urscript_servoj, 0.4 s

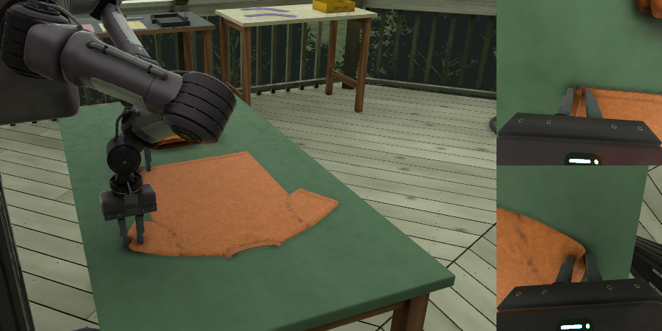R joints 72 43 -123 132 -62 -39 82, 200 -151 14, 0 0 -100, -100 -2 0, 23. L joints 83 53 -125 124 -56 -25 65, 294 205 14, 0 0 -100, 100 2 0, 21. Torso joints 778. Base. Camera 76 -1145 664, 34 84 -43, 93 -37 0
servoj([1.2590, 0.7442, -2.1534, 2.3125, -1.0766, -0.6894, 1.4373]) # right
rq_move(202) # right
servoj([1.4473, 0.9240, -2.1844, 2.1557, -0.9783, -0.4374, 1.1390]) # left
rq_move(207) # left
set_torso([0.778])
set_base([0.000, 0.000, 0.0000])

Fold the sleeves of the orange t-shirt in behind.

servoj([1.2605, 0.7452, -2.1485, 2.3012, -1.0733, -0.6775, 1.4283]) # right
rq_move(225) # right
servoj([1.4468, 0.9196, -2.1808, 2.1433, -0.9773, -0.4288, 1.1331]) # left
rq_move(223) # left
